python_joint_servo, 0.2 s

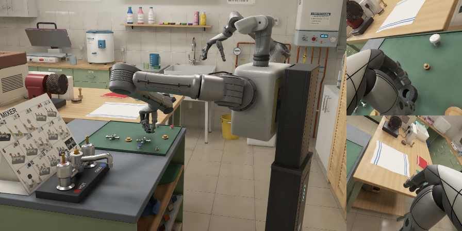R joints 27 97 16 111 -84 93 -150, 445 -402 1237, 0 0 -100, 100 0 0, 104, tips 9 -10 133, 25 112 135, 7 113 135, -11 113 131. L joints 88 48 -103 125 36 -60 97, 584 32 913, 0 0 -100, -94 34 0, 29, tips 15 -26 134, 26 -71 135, 6 -71 135, -11 -44 63. Torso joints 698. Base. Camera -352 1361 1464, 49 -82 -28, -86 -52 2
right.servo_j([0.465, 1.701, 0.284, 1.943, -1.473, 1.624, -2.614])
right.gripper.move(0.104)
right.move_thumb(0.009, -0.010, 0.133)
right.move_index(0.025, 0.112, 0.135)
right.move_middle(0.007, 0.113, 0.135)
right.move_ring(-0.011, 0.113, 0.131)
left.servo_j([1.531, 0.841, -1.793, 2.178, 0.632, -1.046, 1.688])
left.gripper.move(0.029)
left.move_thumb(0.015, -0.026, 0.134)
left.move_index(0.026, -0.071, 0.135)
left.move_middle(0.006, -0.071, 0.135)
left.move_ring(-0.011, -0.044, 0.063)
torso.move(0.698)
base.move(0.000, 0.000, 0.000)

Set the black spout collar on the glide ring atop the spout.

right.servo_j([0.465, 1.700, 0.285, 1.943, -1.473, 1.625, -2.614])
left.servo_j([1.533, 0.840, -1.793, 2.176, 0.635, -1.045, 1.687])
left.gripper.move(0.015)
left.move_thumb(0.017, -0.048, 0.128)
left.move_index(0.024, -0.061, 0.133)
left.move_middle(0.006, -0.059, 0.131)
left.move_ring(-0.011, -0.045, 0.062)
